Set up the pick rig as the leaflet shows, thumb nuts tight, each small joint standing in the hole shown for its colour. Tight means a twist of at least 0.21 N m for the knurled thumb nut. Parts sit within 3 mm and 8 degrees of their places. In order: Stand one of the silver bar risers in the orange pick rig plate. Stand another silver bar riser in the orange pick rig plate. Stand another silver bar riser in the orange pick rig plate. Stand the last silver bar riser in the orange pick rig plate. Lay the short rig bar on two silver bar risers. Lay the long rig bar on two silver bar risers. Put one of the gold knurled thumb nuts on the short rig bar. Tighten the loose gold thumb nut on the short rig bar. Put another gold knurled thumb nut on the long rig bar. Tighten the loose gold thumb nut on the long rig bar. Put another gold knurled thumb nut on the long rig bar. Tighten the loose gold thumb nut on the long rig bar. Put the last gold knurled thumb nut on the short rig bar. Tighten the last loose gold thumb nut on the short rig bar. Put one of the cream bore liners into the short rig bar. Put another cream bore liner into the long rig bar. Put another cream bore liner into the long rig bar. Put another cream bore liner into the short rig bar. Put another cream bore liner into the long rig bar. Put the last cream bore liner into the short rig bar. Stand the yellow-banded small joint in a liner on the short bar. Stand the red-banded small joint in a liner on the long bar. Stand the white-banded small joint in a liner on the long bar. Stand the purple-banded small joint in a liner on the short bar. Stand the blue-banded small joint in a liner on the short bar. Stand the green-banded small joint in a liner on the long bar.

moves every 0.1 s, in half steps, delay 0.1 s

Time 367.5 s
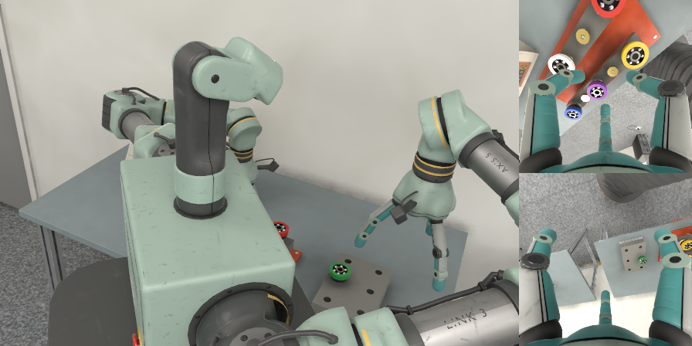C531 R570632413500600500469500595142t500418647i571541647m429541647e594590349 L500692523500600500571500430068t500542646i537479646m464479646e428624514

L630500453
L627506450
Re500502503 L627510447e657460531
L626512445
L627512444
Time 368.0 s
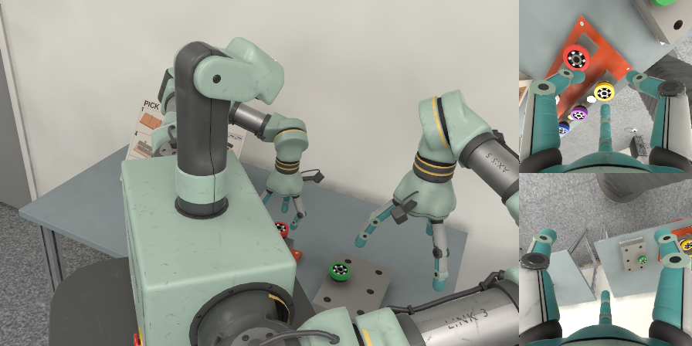C531 R570632413500600500469500595142t500418647i571541647m429541647e594590349 L531694512499600500571501430068t500542646i537479646m464479646e466612526

L626512445
L627516447
L623526448
L610544452
L593558459499498499500
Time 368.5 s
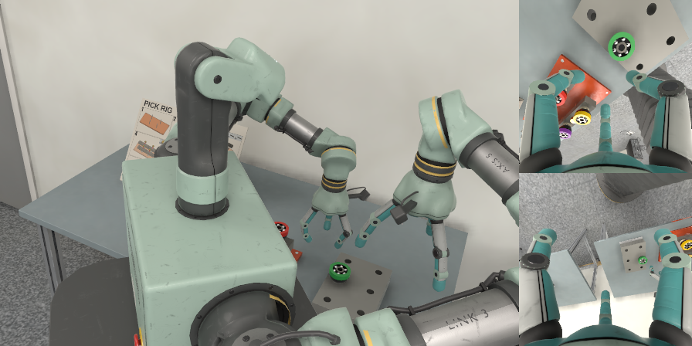C531 R570632413500600500469500595142t500418647i571541647m429541647e594590349 L556698502500600500571500430068t500542646i537479646m464479646e491612524

L559564473
L528560486
L504538496501500499500
L496518498
hold
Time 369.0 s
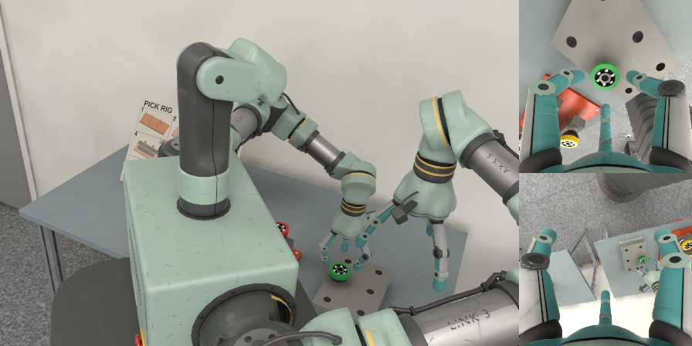C531 R570632413500600500469500595142t500418647i571541647m429541647e594590349 L566711498500600500572500430068t500542646i537479646m464479646e507619520

hold
hold
hold
hold
hold
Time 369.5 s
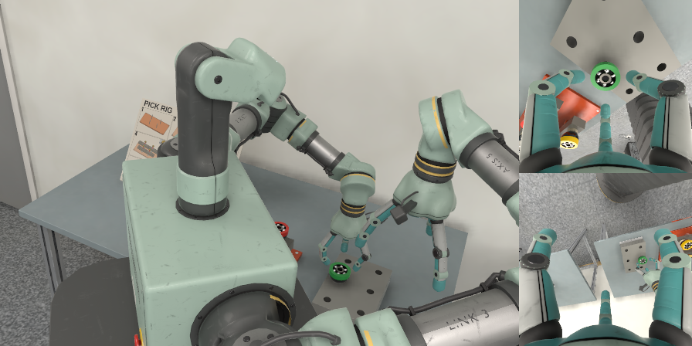C531 R570632413500600500469500595142t500418647i571541647m429541647e594590349 L566711498500600500572500430068t500542646i537479646m464479646e507619520

hold
L499510499
L500524497
L499538496e515518492
L499540496t500496500i497502500m503502500
L497536497t500489500i490506500m510506500
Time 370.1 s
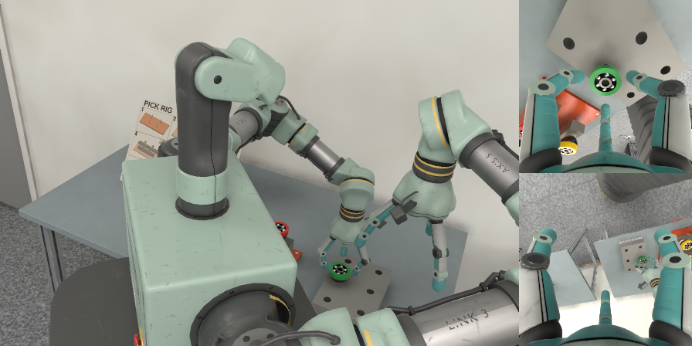C531 R570632413500600500469500595142t500418647i571541647m429541647e594590349 L566717498500600500572500430067t500542646i537479646m464479646e509622519

L499530499t500489500
L497518497t500499500i498501500m501501500
Lt500496499i494503498m506503498
Lt500491497i488506496m513507495
Lt500487496i484509494m517510494
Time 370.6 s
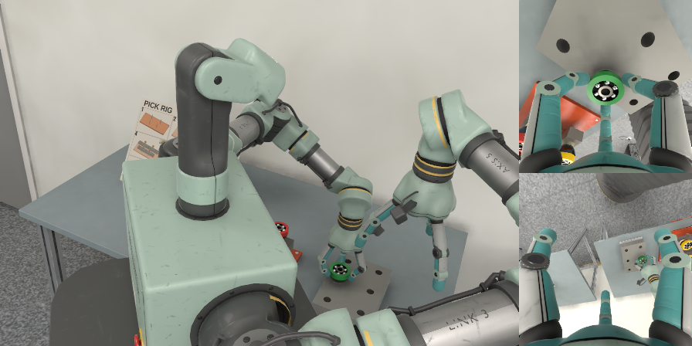C531 R570632413500600500469500595142t500418647i571541647m429541647e594590349 L566721498500600500572500430051t500533646i529483646m471483646e510624518

hold
L499492499
L499474499
L499446499m515508495
L497410497
L493384498
L474370507
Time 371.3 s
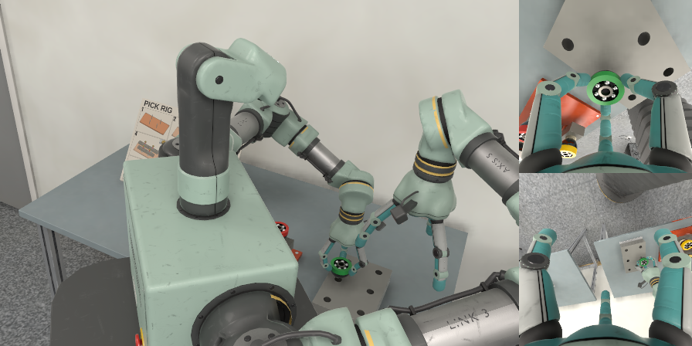C531 R571632413500600500469500595142t500418647i571541647m429541647e594590349 L566715498500600500572500430050t500533646i529484646m471483646e508621519

L452374519
L420402534
L397434547
L380466555
L374482557
